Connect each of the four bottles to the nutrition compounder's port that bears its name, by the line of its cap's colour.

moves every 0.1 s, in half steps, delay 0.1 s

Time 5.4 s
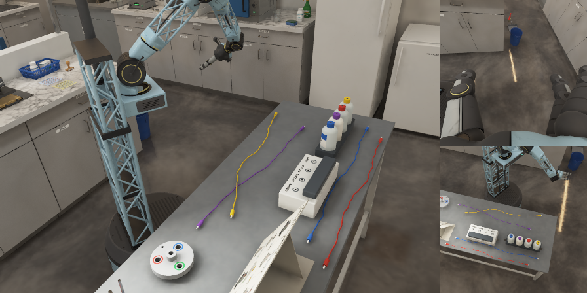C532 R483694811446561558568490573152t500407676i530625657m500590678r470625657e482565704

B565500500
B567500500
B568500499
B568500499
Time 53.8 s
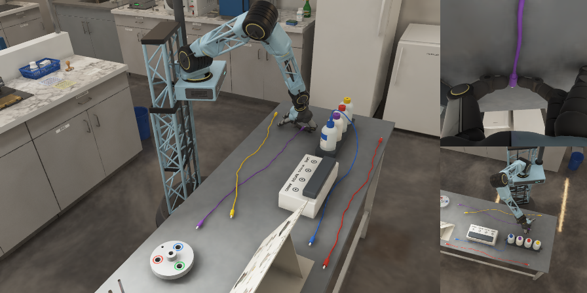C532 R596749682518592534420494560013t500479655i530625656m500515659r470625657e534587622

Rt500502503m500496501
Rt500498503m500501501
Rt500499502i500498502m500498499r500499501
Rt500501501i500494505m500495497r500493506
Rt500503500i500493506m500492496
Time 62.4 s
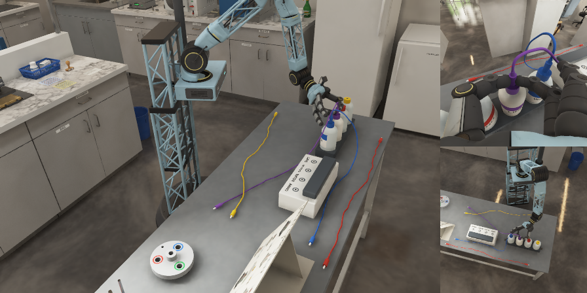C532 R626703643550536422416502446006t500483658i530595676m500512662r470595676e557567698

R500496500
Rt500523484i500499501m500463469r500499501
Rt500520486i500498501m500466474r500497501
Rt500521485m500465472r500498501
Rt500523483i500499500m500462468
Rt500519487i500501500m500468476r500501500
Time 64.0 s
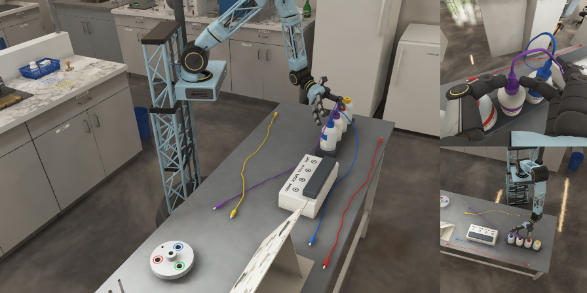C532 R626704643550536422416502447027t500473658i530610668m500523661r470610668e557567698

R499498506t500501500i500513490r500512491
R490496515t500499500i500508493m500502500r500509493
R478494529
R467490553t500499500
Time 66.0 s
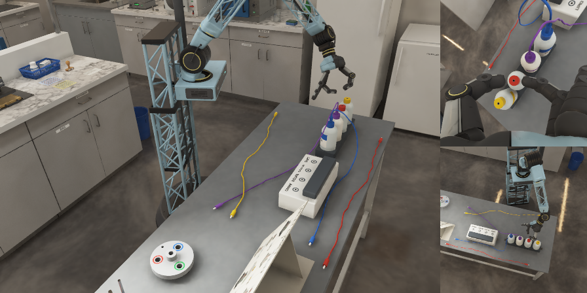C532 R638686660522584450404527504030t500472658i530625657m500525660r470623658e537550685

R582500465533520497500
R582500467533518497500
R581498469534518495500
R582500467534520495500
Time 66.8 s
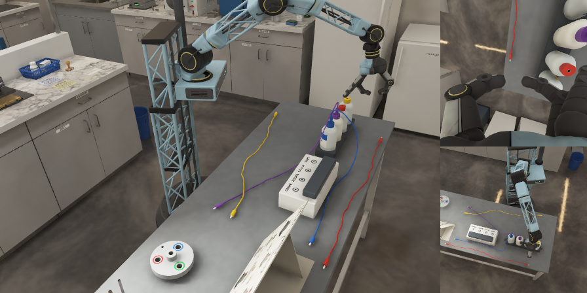C532 R673687647516598491413518546030t500472658i530625657m500525660r470623658e553578656

R557540475531518496500
R547560481531518496500
R535578484531520496500
R520596492531520496500
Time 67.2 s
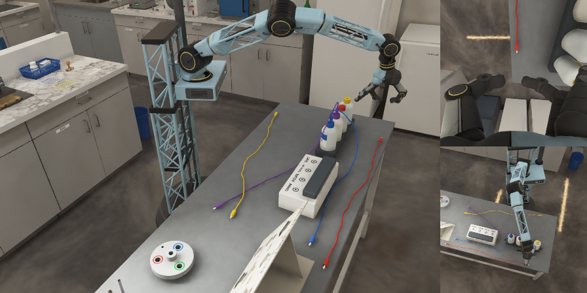C532 R684699643519597512421507562030t500472658i530625657m500525660r470623658e561598646

R509608496530518495500
R501612498527516496500
R496610498524516497500
R497602501519512498500
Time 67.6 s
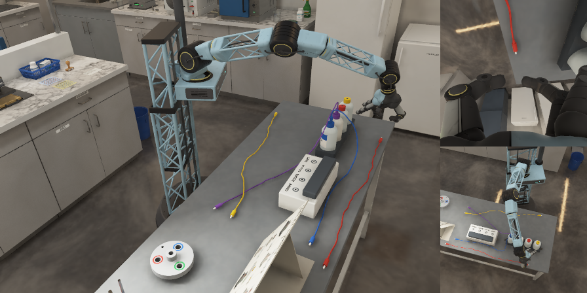C532 R686722643524593529430495572030t500472658i530625657m500525660r470623658e562616636

R497588501513506497500
R499568502505502498500
R497548501
R496526503
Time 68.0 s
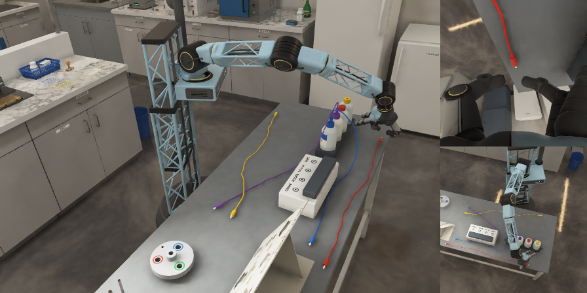C532 R685737643525591534433491573030t500472658i530625657m500525660r470623658e563627633

R497510501
hold
R499498502
R501502503
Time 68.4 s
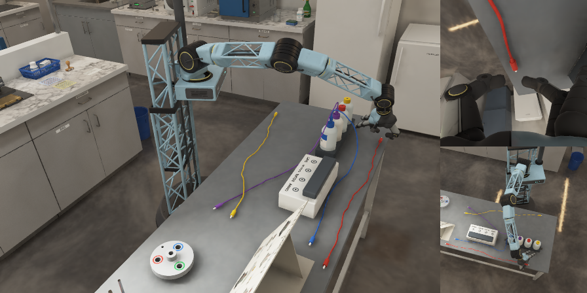C532 R685738643525591534433492573030t500472658i530625657m500525660r470623658e563627633

R502516505
R502532505
R500544504
R499548502
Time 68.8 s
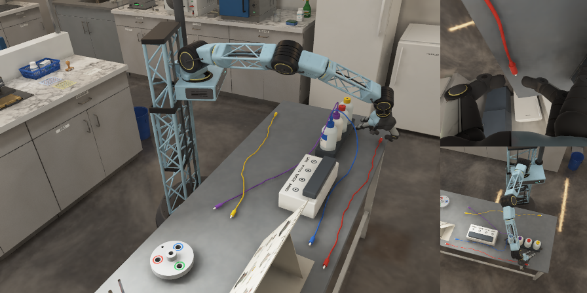C532 R685744644525591534432491573030t500472658i530625657m500525660r470623658e564632634

R500540500
R500528500
R498516499
R497514501
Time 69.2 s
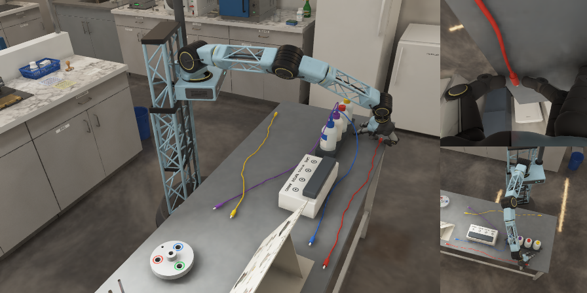C532 R686749644526591533432493573029t500473656i530625657m500525660r470623658e565635634

Rt500498503
R496512500
Rt500499503m500498500r500501499
Rt500502502m500495500
Rt500503502m500495500
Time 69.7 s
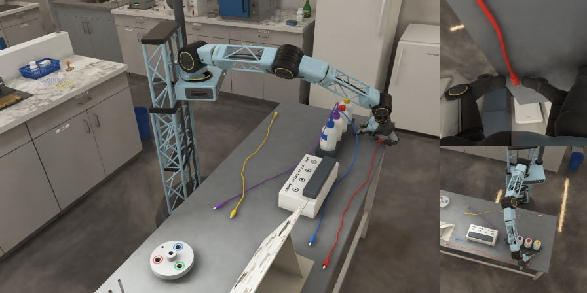C532 R686749644526591533432493573027t500474656i530625657m500524660r470623659e565635634

Rm500495500r500502498
Rt500502502m500495500
Rt500502502m500495500
R496514504t500502502m500495500
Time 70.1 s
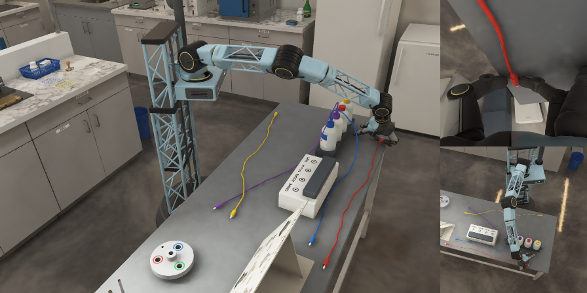C532 R686749643526591533432493573018t500477656i530625657m500518660r470622660e565635634

Rt500502502m500495500
Rt500503502m500495500
Rt500499502m500499500
Rt500500501i500499501m500497498r500502498
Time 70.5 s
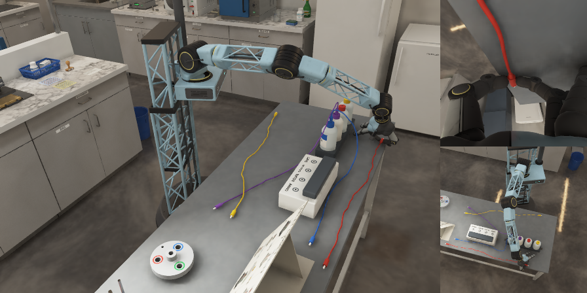C532 R686749643526591533433493573011t500479657i530625657m500514661r470622660e565635634

Rt500502500i500495504m500493496r500499501
Rt500504499i500493506m500491495r500495504
Ri500493506r500492506
Rt500505500i500492506m500492497r500492506
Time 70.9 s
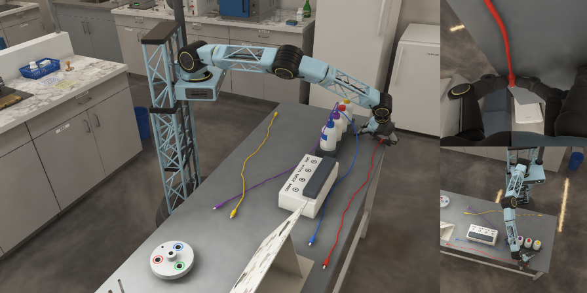C532 R686749643526591533433492573008t500479655i530623659m500511659r470618663e565636634

Rr500492506
R498512504i500492506r500492505
Ri500492506m500492496
R498510504t500508498m500488493r500499501
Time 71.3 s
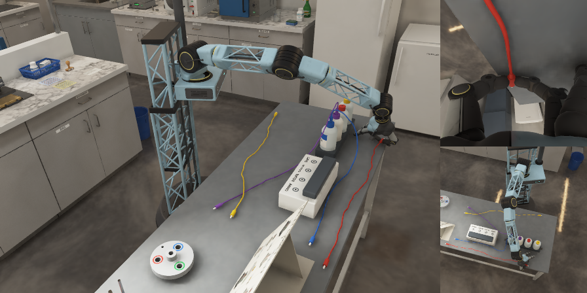C532 R685749644525591533433492573008t500480656i530620660m500511660r470607671e565636634

R498500504t500515493m500477484r500498501
R499484502t500522487i500492506m500467473r500499501
R502454501i500492506m500466472r500501499
R498424499496498498500t500522487i500492505m500466474r500505497
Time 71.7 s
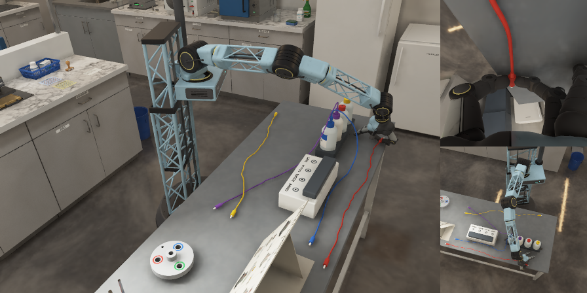C532 R685747644525591534433491573007t500481657i530614665m500511660r470603673e564632634

R498404499487490500500t500520488i500492505m500470479r500502499
R499398502477484502500t500517490i500492505m500475483r500499501
R502400505471482503500t500513492i500492505m500479487r500498501
R502402505469482504500t500515490i500492505m500476483r500500499
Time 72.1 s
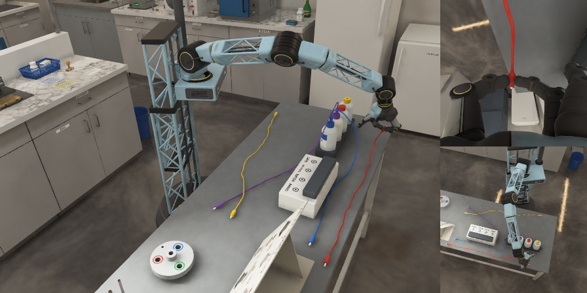C532 R685727644523594524427500568007t500481658i530605671m500511661r470605672e563614639

R502404505467480503500t500518488i500491504m500473480r500503498
R500406504467480503500t500520487i500494503m500470477r500506496
R500404504467480503500t500522485m500467474
R500404504467480503500t500524483i500498501m500464470
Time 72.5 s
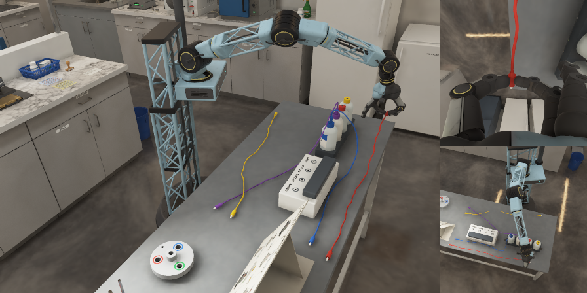C532 R685706644519598504417513555007t500481658i530596676m500511661r470602674e563597651

R498408508467480503500
R496414507467480503500i500499500
R491422509467480503500
R484432510467482503500
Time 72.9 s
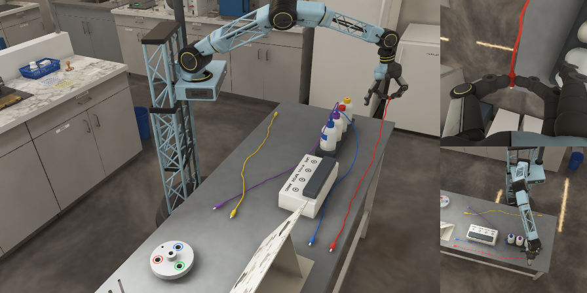C532 R685686645518597484410523537006t500481658i530594677m500511661r470602674e561584662

R476444512467482503500
R468454515469480504500
R460466518469480504500
R453478519467482503500
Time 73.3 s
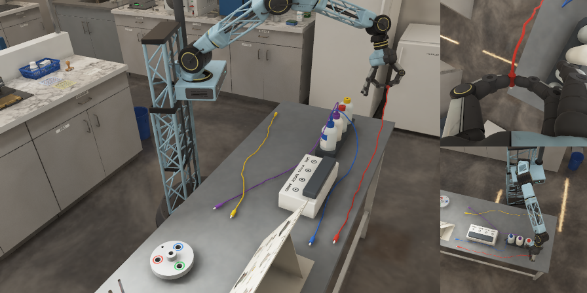C532 R679675647520591464405527517006t500481658i530594676m500511661r470602674e555570672

R445488524467482503500
R441496524467482503500
R437500522467482503500e466454550
R436502521469480504500
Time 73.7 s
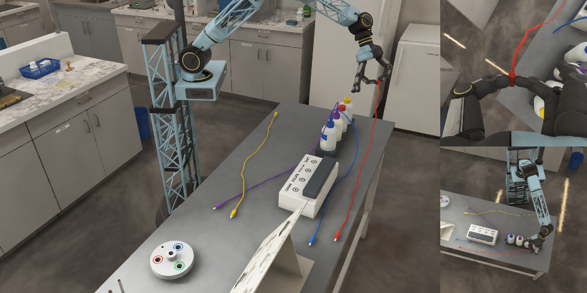C532 R667672651525580446404527496006t500481658i530594676m500511661r470602674e547559684

R437504522469480504500
R436504524470482503500t500521484i500498501m500468475r500504497
R437504527468482502500t500520486i500499501m500470478r500505497
R438506525467482503500m500471478
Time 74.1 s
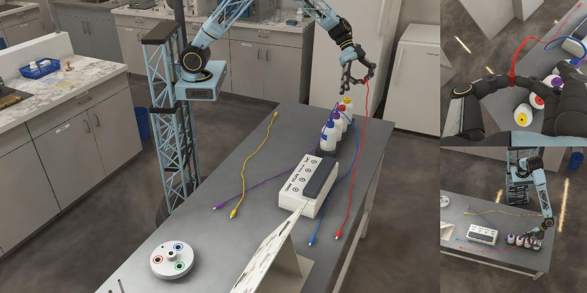C532 R653673656534567433406522475006t500481658i530593677m500511661r470602674e540551695

R441510524469482504500t500517489i500498501m500475483r500504497
R444520521470482503500t500518488i500499500m500473481r500502498
R454542515470482503500t500520486i500500499m500470478
R466562510472486502500t500518488i500501499m500473481r500496502
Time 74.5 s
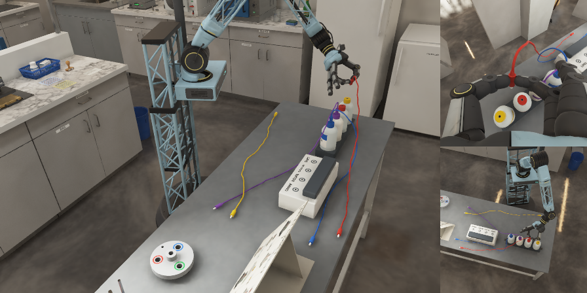C532 R641675660543550425411513457006t500481658i530592678m500511661r470605671e540550704

R484574505481492502500t500515489m500477484r500493504e554548516
R495574502490496502500t500513491m500480487r500493504
R499558497496498500500t500512492m500482488
R500540500i500501500
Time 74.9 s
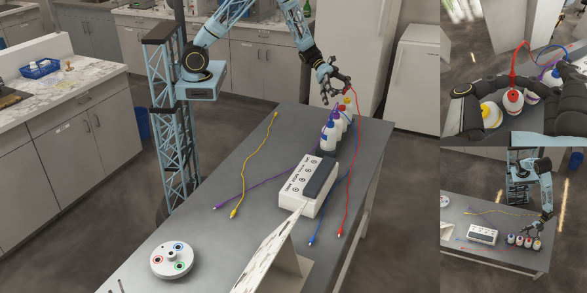C532 R638691661548542423414506450006t500481658i530593677m500511662r470599675e551560707

R499520502r500499500
Ri500501500
hold
R499500497r500498501
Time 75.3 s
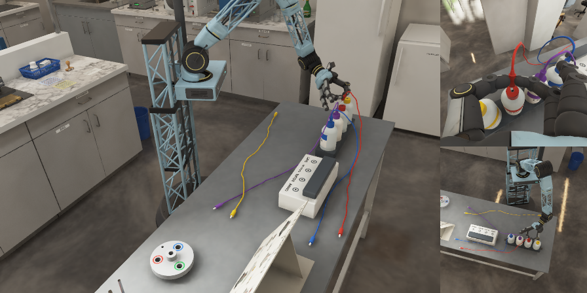C532 R638694661548541423414506450006t500481658i530594677m500511662r470598675e552562707

hold
hold
hold
hold
